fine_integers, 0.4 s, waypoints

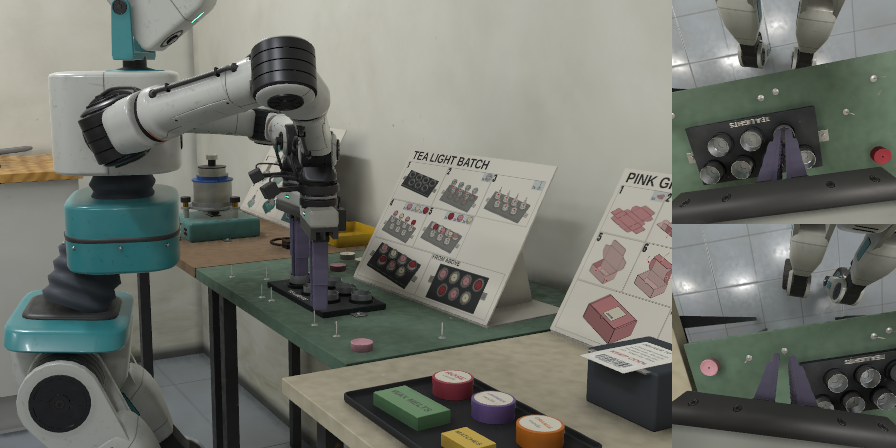R 368 -167 843, 0 0 -100, 0 100 0, 17. L 365 61 839, 0 0 -100, -26 96 0, 6. Base. Camera 146 -1644 1242, 17 97 -18, 99 -17 -1
36794,-16694,84291,-45,-31393,-13,1700,36505,6096,83943,4164,-31126,7,609,0,0,0

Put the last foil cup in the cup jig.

36759,-16709,82992,9,-31416,-2,1700,36476,6110,83114,4156,-31182,-25,900,-29,-2,5
